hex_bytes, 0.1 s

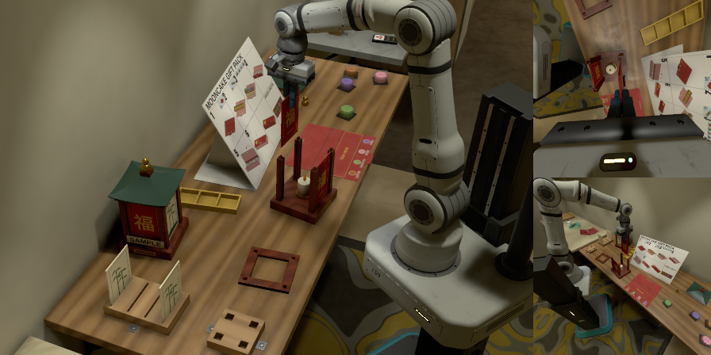R 67 923 1466, 1 100 -1, -87 1 50, 2. Base. Camera 1242, 0 62 78, 100 -1 0

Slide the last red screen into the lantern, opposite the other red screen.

7FA80081281A803803FFA800800800
